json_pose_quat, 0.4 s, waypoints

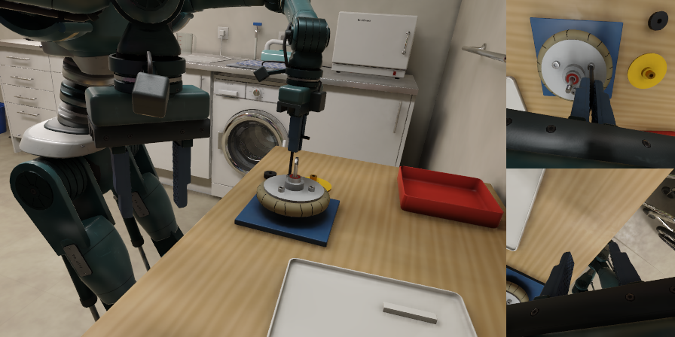R 307 -410 182, 0 0 -100, -77 -64 1, 49. L 443 -44 143, -1 -1 -100, 35 94 -1, 5. Base. Camera 463 -737 371, -14 91 -38, 98 17 6
{"right": {"position": [0.307, -0.410, 0.182], "rotation": [0.002, 0.904, -0.427, -0.002], "gripper": 0.049}, "left": {"position": [0.443, -0.044, 0.143], "rotation": [0.003, -0.179, -0.984, 0.005], "gripper": 0.005}, "base": [0.000, 0.000, 0.000]}

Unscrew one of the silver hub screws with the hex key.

{"left": {"position": [0.442, -0.041, 0.143], "rotation": [0.005, 0.289, -0.957, 0.004], "gripper": 0.000}}
